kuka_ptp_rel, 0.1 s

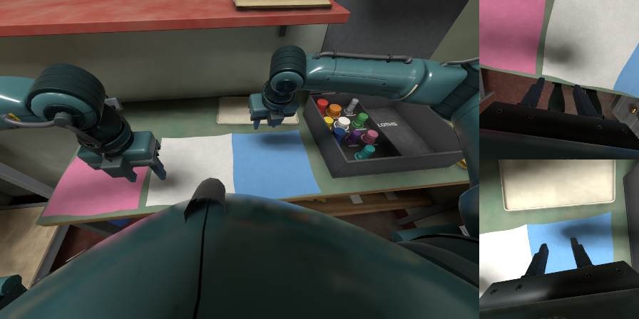R joints 85 42 -88 116 66 -85 -106, 467 -139 103, 35 0 -94, 1 -100 0, 44. L joints 100 53 -98 135 -89 85 -101, 323 169 121, 5 0 -100, -5 -100 0, 56. Torso joints 366. Base. Head -8 55. Camera 101 -10 461, 57 -8 -82, -14 -99 0

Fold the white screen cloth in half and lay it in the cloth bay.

R: PTP_REL {A1 -0.80, A2 -3.79, A3 -0.18, A4 -3.28, A5 0.04, A6 -0.39, A7 1.28}
L: PTP_REL {A1 -1.01, A2 -1.73, A3 -0.77, A4 -0.12, A5 -1.92, A6 -0.69, A7 1.35}
L: GRIP(50.0)
SET_torso({t1 2.7})
